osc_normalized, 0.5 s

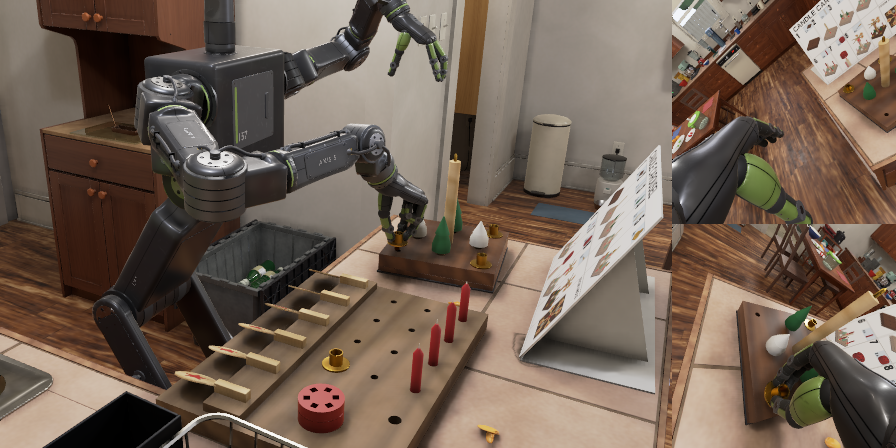R 450 -54 78, 0 0 -100, 54 84 0, 11, tips 15 33 124, 23 58 125, 6 60 125, -10 43 56, -22 42 51. L 340 341 321, 0 0 -100, -100 0 0, 96, tips 15 12 123, 21 -106 124, 4 -106 125, -13 -107 122, -28 -104 102. Base. Camera 813 -1186 563, -37 85 -37, 91 41 3

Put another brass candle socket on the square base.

[0.006, 0.000, -0.088, 0.000, 0.000, 0.000, 1.00, -0.006, -0.002, 0.001, 0.000, 0.000, 0.000, 0.000, 0.000, 0.000, 0.000, 0.000, 0.000, 0.000, 0.000, 0.000, 0.001, 0.002, -0.001, 0.000, 0.000, 0.000, -1.00, 0.000, 0.000, 0.000, 0.000, 0.000, 0.000, 0.000, 0.000, 0.000, 0.000, 0.000, 0.000, 0.000, 0.000, 0.000, 0.000, 0.000, 0.000]
